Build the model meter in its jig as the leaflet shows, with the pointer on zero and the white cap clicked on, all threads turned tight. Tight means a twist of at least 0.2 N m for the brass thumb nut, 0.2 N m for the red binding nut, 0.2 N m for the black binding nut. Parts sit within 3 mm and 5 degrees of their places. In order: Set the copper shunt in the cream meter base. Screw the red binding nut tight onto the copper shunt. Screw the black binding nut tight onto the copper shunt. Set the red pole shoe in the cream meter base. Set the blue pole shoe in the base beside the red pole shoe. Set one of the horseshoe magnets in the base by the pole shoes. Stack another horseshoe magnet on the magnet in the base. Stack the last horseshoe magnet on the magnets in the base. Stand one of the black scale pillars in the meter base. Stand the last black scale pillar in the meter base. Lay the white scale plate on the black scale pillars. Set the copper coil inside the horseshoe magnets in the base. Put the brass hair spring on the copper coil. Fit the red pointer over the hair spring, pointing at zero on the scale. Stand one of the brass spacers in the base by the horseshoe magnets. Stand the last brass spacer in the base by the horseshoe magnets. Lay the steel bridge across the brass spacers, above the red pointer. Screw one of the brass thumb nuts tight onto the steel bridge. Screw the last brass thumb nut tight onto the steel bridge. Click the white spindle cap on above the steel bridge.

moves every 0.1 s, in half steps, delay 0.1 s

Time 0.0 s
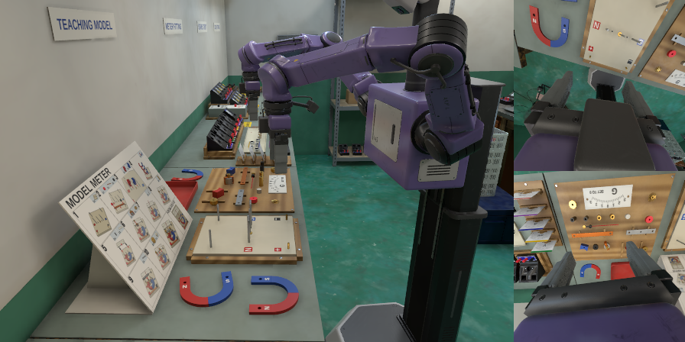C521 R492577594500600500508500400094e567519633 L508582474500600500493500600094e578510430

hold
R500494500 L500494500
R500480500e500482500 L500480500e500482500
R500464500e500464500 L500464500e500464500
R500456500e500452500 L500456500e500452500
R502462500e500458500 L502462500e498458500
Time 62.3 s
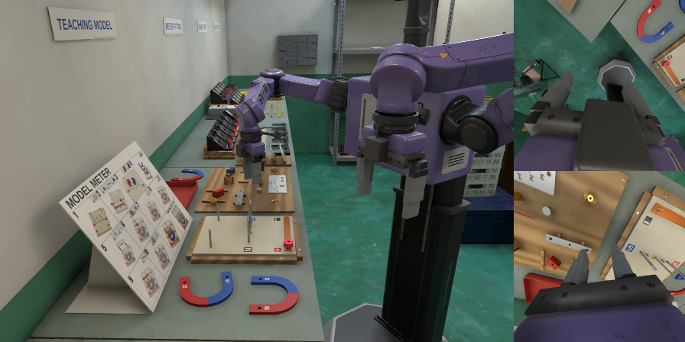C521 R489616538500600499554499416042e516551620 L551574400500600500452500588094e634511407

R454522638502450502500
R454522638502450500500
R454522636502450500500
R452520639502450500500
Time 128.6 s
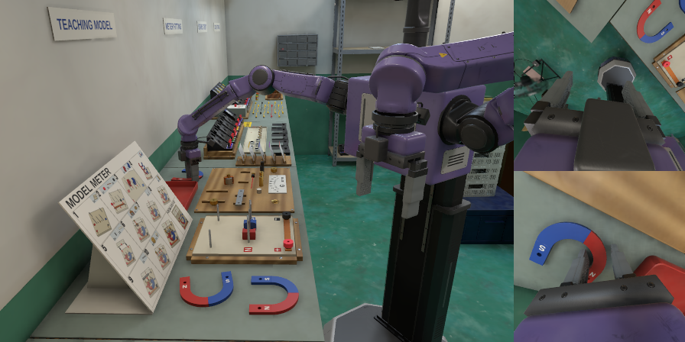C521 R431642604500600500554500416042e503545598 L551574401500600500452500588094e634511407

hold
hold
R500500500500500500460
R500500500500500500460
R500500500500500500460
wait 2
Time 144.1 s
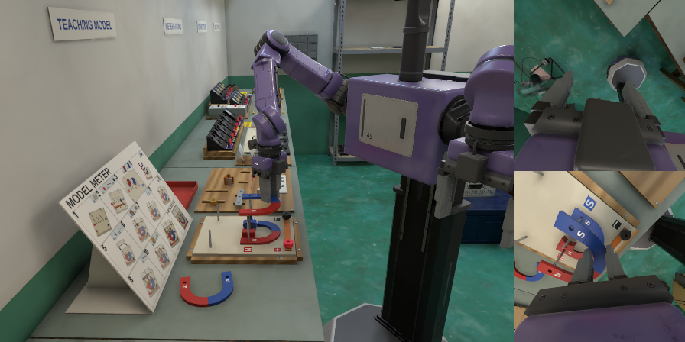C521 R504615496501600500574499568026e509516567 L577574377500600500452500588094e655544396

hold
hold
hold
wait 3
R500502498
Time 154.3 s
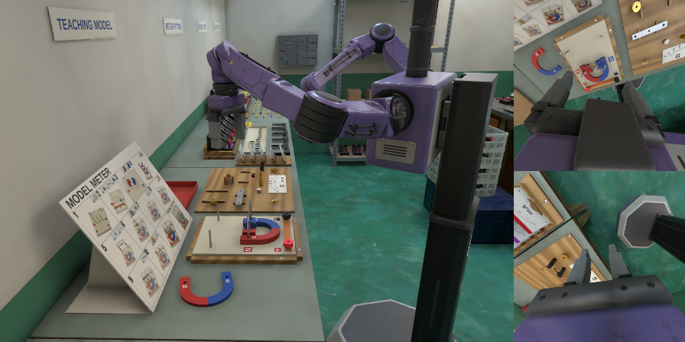C521 R550607618500600500593500463035e620512643 L476574501500600500558500582094e527543439

hold
hold
hold
hold
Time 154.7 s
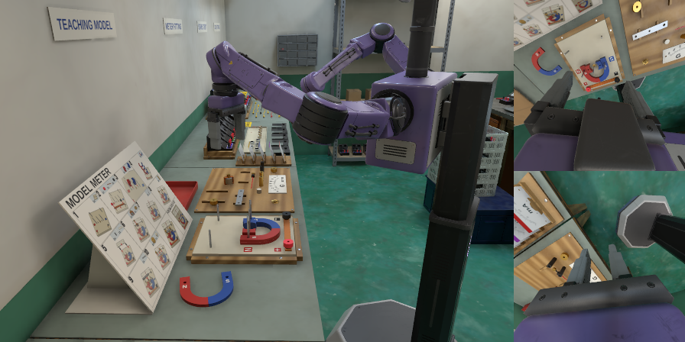C521 R550607617500600500593500463035e619512643 L476574500500600500558500582094e527544439

R502478502 L499510486500510500460
R505454505 L498524468500520500460
R522428522 L497544440500534500460
R544418543 L498560419500546500481e527614471
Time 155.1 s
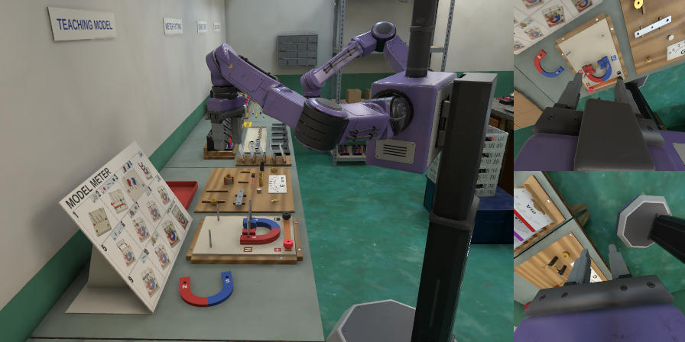C521 R551601618500600500593500463035e623510643 L476577496500600500565500576052e528551437

R569422567 L497570403500556500500e538614473
R584434582 L497576395498560500500e554596470
R594444591e628518532 L496576391498560500500e558584473
R591450589e621526527 L498576391498562500500e561572477
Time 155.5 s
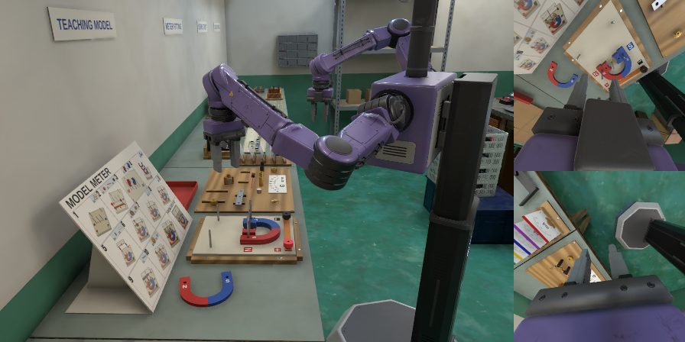C521 R563589631499600500593501463035e642509647 L475590480500600501586500550042e536569432

R579458575e601528518 L496578391498562500500e560566481
R559468558e575524509 L496578391498562500500e558558485
R537482534 L495580391498562500500e553552490
R517492517 L495578391498562500500e550550495
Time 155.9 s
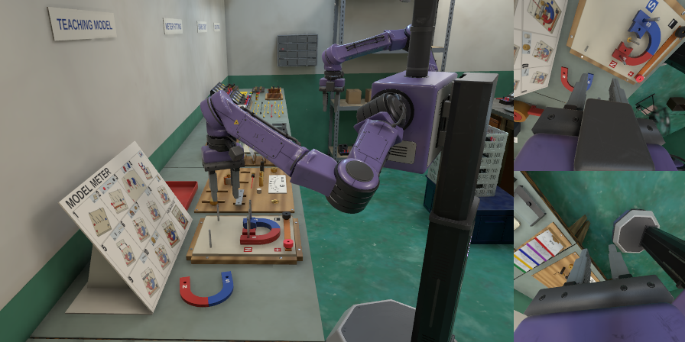C521 R574583642499600500593501463035e657514650 L475603461500600501599500517042e545580429

L495578391498562500500e545546500
L495578391498562500500e541540501
L496578391498562500500e537532501
R500500500 L497578393498562502500e531524501
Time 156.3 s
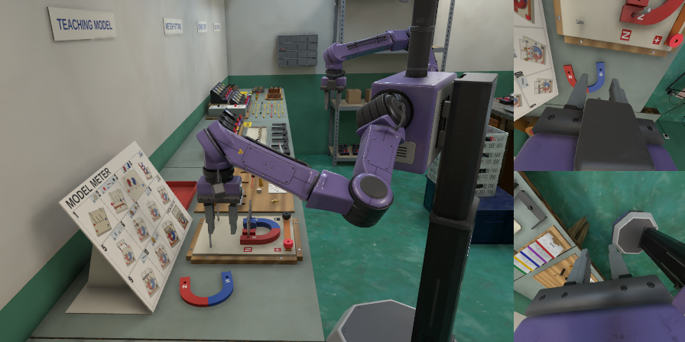C521 R575582642500600500593500463035e658514650 L474616443501600501598499481042e552587429

L495576393498562502500
L494574399498558502500e512528510
L496566421498546500500e508520509
L499554447498532500500
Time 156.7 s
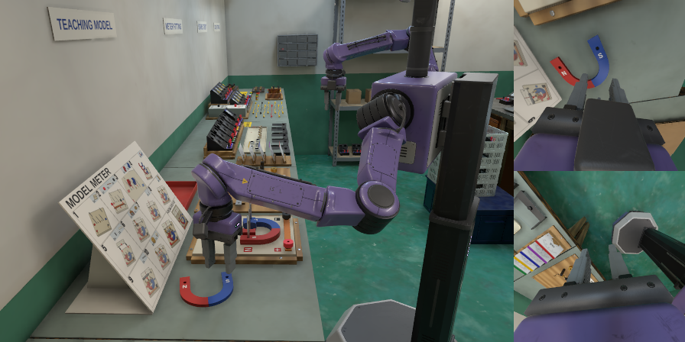C521 R575582642500600500593500463035e657514650 L473628427501600501587500450042e555591431

L499534474
hold
hold
hold
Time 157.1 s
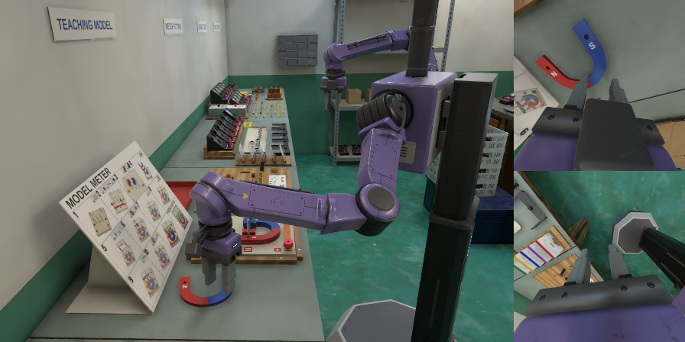C521 R575582642500600500593500463035e657514650 L473633423500600500583500444042e555592431

hold
L500500498
hold
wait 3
Le506480487
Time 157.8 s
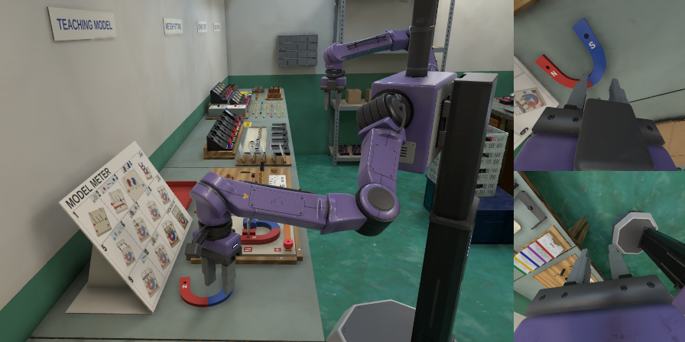C521 R575582642500600500593500463035e657514650 L473633423500600500583500444042e555592431

Le509458474
Le510438466
Le508436468
Le505430471
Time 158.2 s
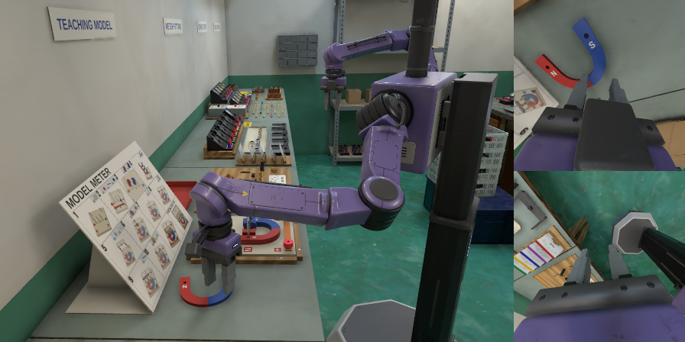C521 R575582642500600500593500463035e657514650 L473633423500600500583500444042e557584427

Le502432475
Le500434480
Le497438484
Le498442488
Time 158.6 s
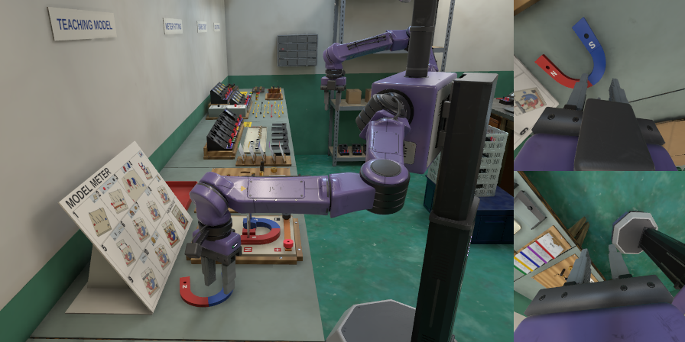C521 R575582642500600500593500463035e657514650 L473633423500600500583500444042e557573423

Le494440491
Le491440494
Le489440496
Le487446498
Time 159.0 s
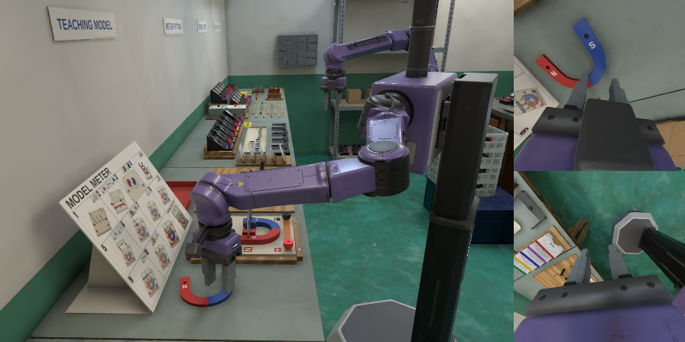C521 R575582642500600500593500463035e658514650 L473633423500600500583500444042e556563422

Le490452500
hold
hold
hold
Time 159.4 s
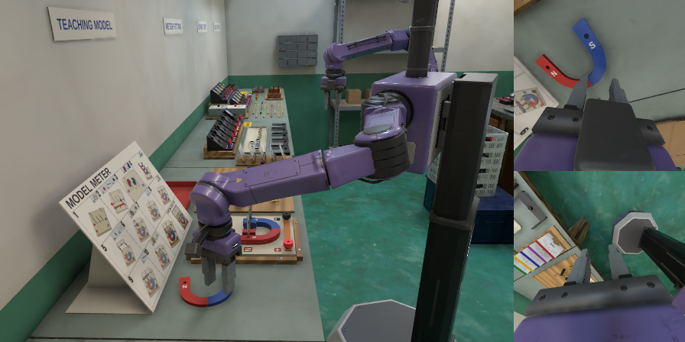C521 R575582642500600500593500463035e657514650 L473633423500600500583500444042e554557422

hold
L504514509500502500500
L507530517
L509544519
L506548513
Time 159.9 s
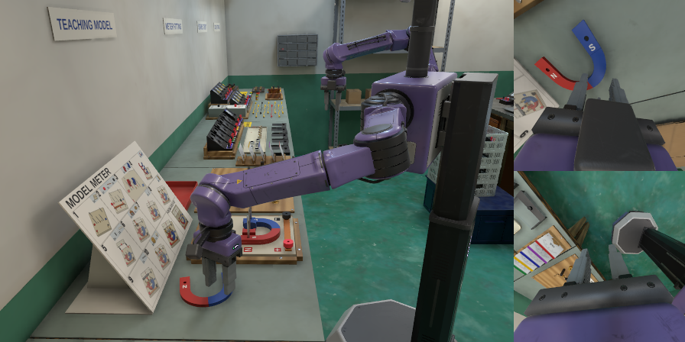C521 R575582642500600500593500463035e657514650 L474636425500600500582500443042e554557422

L503538508
L501522504
hold
L500502500
